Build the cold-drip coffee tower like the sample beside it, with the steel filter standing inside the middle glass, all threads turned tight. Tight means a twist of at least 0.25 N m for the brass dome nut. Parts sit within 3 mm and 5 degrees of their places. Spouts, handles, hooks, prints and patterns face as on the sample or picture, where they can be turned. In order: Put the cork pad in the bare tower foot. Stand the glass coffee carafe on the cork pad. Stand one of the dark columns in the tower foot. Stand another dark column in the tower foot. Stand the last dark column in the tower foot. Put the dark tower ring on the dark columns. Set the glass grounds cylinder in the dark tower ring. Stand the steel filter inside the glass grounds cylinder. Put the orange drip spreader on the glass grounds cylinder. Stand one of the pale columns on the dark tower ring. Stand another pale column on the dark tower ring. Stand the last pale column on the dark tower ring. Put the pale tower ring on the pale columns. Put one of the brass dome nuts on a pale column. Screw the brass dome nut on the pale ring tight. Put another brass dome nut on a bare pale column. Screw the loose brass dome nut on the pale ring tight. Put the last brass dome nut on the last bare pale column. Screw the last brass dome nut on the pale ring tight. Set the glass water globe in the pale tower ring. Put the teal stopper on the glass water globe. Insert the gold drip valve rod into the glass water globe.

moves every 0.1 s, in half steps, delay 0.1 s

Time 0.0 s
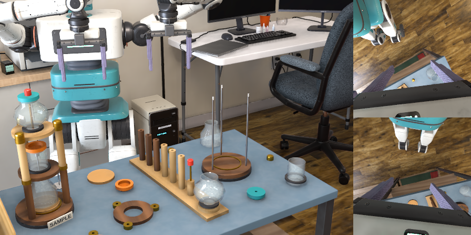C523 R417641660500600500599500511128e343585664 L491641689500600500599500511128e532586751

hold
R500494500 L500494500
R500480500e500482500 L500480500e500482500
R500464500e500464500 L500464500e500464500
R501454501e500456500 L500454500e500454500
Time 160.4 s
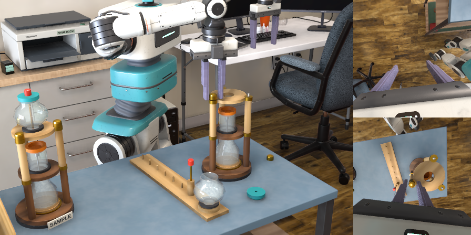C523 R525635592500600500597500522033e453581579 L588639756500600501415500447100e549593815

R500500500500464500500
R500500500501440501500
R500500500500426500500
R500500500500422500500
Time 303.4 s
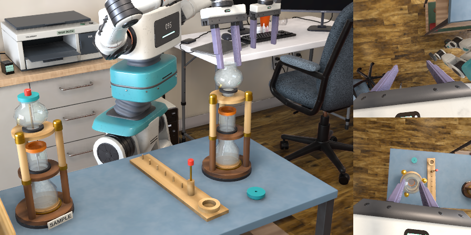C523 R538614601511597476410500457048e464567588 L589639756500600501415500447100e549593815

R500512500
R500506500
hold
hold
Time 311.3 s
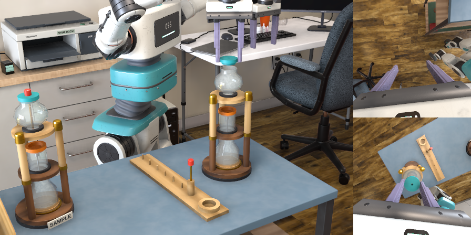C523 R537610602500600499400500508052e466564591 L588639756500600501415500447100e549593815

hold
R500500500
hold
hold
R501500499501500499500
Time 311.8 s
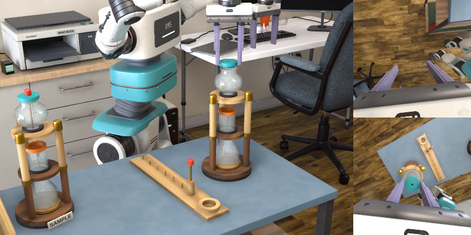C523 R537612602500600500400500508052e466565590 L588639756500600501415500447100e549593815

R503502500
R501504501501500499500
R500506500
R500510500
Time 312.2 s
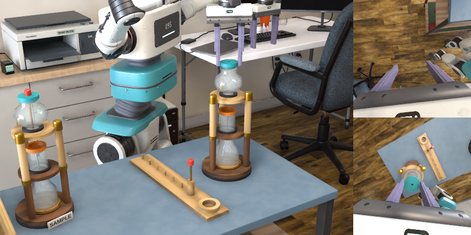C523 R537613602501600501400501508052e466566589 L589639756500600501415500447100e549593815

R500512500
R500512500
R500512500
hold
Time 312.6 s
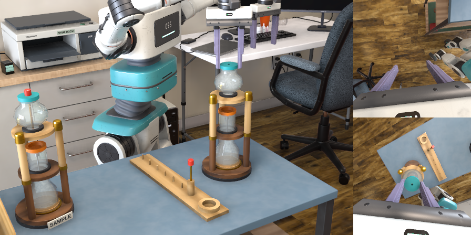C523 R537615602501600501400501508052e465567589 L588639756500600501415500447100e549593815

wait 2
R500510500
R500516500
R500522500
R500526500
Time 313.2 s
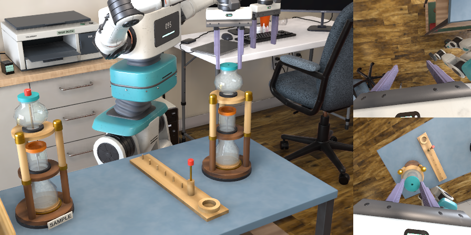C523 R537615602502600500400501508052e465567589 L588639756500600501415500447100e549593815

hold
hold
R500514500
R500504500500498500511
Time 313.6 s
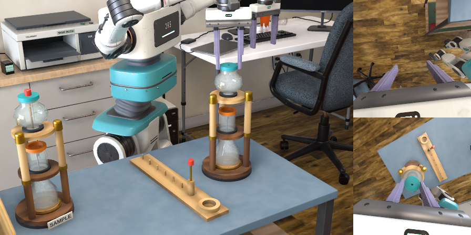C523 R537615602502600500400502509052e465567588 L588639756500600501415500447100e549593815

R500500500
hold
hold
hold
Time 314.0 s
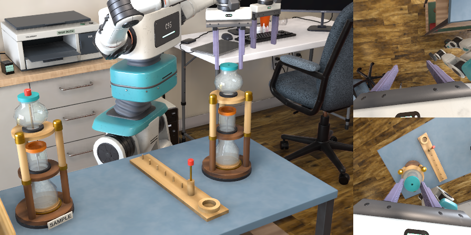C523 R538615602502600500400502508063e465567588 L588639756500600501415500447100e549593815

hold
R500498500
R500486500
R497472497
R489462486496500501500
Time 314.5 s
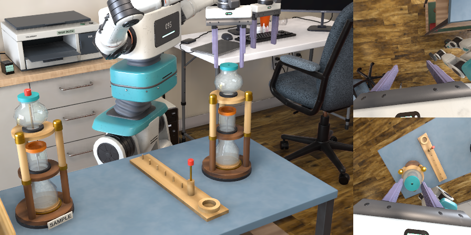C523 R537613602502600500400502508063e465567589 L589639756500600501415500447100e549593815

R479460470489500503480
R462476444480500503500e466478505
R447498420472500503500e443482497
R439518412469500503500e439502484
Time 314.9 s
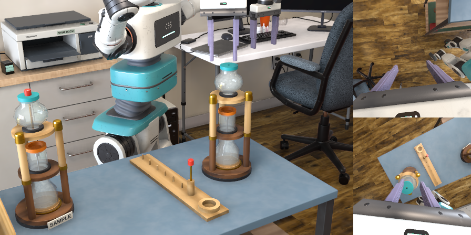C523 R531607593501599489400501508045e461563590 L589639756500600501415500447100e549593815

R440534416470500504500e444520477
R446550422473500504500
R451560427476500504500
R455572437479500504500
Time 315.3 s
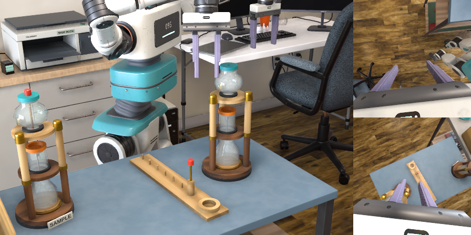C523 R518615575499595468400501507043e448567585 L589639756500600501415500447100e549593815

R461580446480500503500
R469586454483500503500
R475592463486502503500
R480596472490500501500
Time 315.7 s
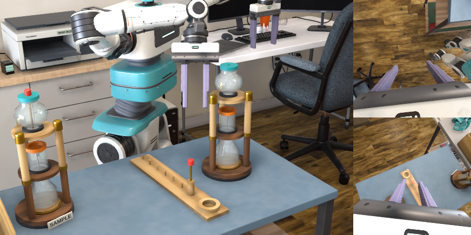C523 R510634563497589455400500507043e440577580 L588639756500600501415500447100e549593815

R485598479493500501500e487554484
R490594487494500500500e494554486
R496586493e499544490
R497564497e503532494
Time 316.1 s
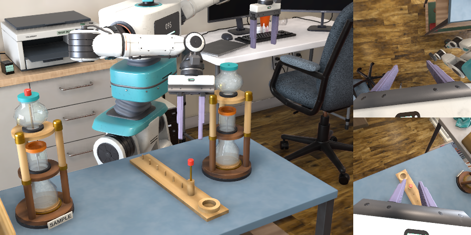C523 R508655559496587450400500507043e437589577 L588639756500600501415500447100e549593815

R497542500e503518497
R500520500e501508499
hold
hold
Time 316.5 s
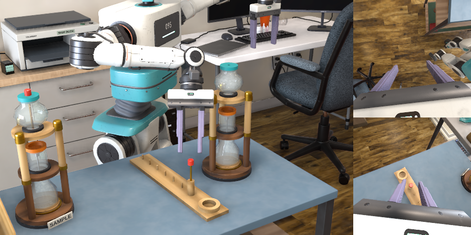C523 R507663559496587450400500507043e437593576 L589639756500600501415500447100e549593815

hold
R503508500
R503518500
R501526499
R500528500500502500500
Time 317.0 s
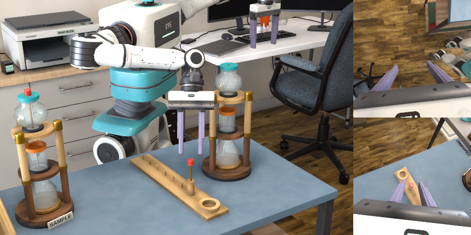C523 R508665559496587450400500507043e438594576 L588639756500600501415500447100e549593815

R501524501e506516497
R503518500
R499510499
hold
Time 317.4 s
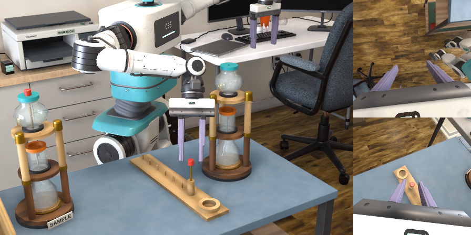C523 R508670559496587450400500508043e439596575 L589639756500600501415500447100e549593815

hold
R501500501500500500465
hold
R500500500
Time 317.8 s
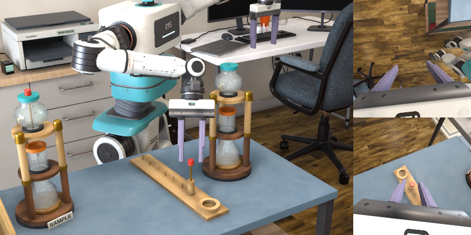C523 R508670559496587450400500508043e439596575 L588639756500600501415500447100e549593815

hold
hold
hold
R500498500
R500488500
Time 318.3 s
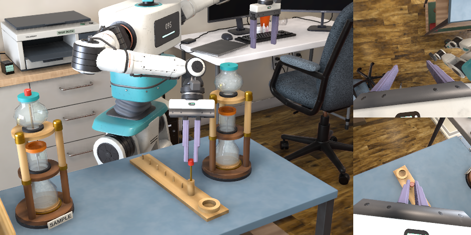C523 R508670559496587450400500508016e439596575 L588639756500600501415500447100e549593815

R500472500
R500454500
R501436501
R504416504500496500500
